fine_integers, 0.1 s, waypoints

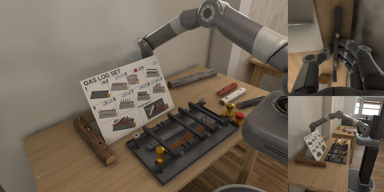R 786 -4 26, 6 -1 -100, 98 -20 6, 11, tips 0 -19 177, 30 16 179, 0 15 178, -30 16 179. Base. Camera -3 698 644, 64 -54 -54, -67 -74 -6
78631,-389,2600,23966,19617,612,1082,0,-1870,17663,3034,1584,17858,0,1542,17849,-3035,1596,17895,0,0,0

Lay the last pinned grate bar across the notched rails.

78627,-396,2569,23964,19616,613,0,0,2092,15119,3034,-871,16758,0,-689,16817,-3034,-866,16761,73,0,0
